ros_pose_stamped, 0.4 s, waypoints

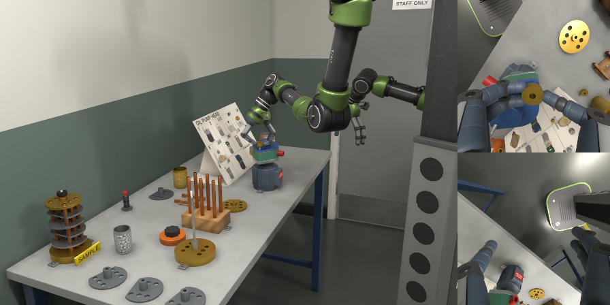R 368 -142 202, 1 0 -100, -98 18 -1, 120, tips 0 -69 145, 12 68 147, -12 68 146. L 526 173 192, -2 0 -100, 42 91 -1, 20, tips 0 19 129, 12 -19 131, -12 -18 130. Base. Camera -648 1112 646, 79 -54 -30, -57 -82 -3
right_pose: {position: {x: 0.3677, y: -0.1424, z: 0.2020}, orientation: {x: -0.642, y: 0.767, z: -0.001, w: 0.003}}
right_gripper: {position: 0.1199}
right_thumb: {thumb_x: 0.0000, thumb_y: -0.0693, thumb_z: 0.1449}
right_index: {index_x: 0.0115, index_y: 0.0677, index_z: 0.1465}
right_middle: {middle_x: -0.0115, middle_y: 0.0676, middle_z: 0.1465}
left_pose: {position: {x: 0.5264, y: 0.1729, z: 0.1916}, orientation: {x: -0.215, y: -0.977, z: 0.003, w: 0.008}}
left_gripper: {position: 0.0200}
left_thumb: {thumb_x: 0.0000, thumb_y: 0.0190, thumb_z: 0.1291}
left_index: {index_x: 0.0115, index_y: -0.0188, index_z: 0.1308}
left_middle: {middle_x: -0.0115, middle_y: -0.0176, middle_z: 0.1302}
base: {forward: 0.0000, left: 0.0000, turn_left: 0.000}

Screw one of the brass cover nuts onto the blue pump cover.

right_pose: {position: {x: 0.3679, y: -0.1425, z: 0.2019}, orientation: {x: -0.642, y: 0.767, z: -0.001, w: 0.003}}
right_thumb: {thumb_x: 0.0000, thumb_y: -0.0693, thumb_z: 0.1450}
right_index: {index_x: 0.0115, index_y: 0.0674, index_z: 0.1466}
left_pose: {position: {x: 0.5266, y: 0.1733, z: 0.1796}, orientation: {x: -0.310, y: -0.951, z: 0.002, w: 0.009}}
left_gripper: {position: 0.0049}
left_thumb: {thumb_x: 0.0000, thumb_y: 0.0134, thumb_z: 0.1268}
left_index: {index_x: 0.0115, index_y: -0.0138, index_z: 0.1289}
left_middle: {middle_x: -0.0115, middle_y: -0.0137, middle_z: 0.1285}
